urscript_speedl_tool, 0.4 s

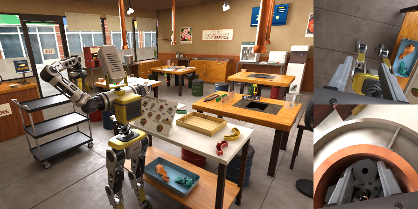R -236 692 1998, 49 86 15, 31 -1 -95, 40. L -586 342 1430, 0 100 1, 67 0 74, 46. Base. Camera 798, -1 33 94, 100 3 0

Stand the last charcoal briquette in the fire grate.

speedl(in_tool([0.002, 0.000, -0.004, 0.00, 0.00, 0.00]), a=5) # right
rq_move(128) # right
speedl(in_tool([0.000, 0.000, 0.000, 0.00, 0.00, 0.00]), a=5) # left
rq_move(149) # left
set_base([0.000, 0.000, 0.000])
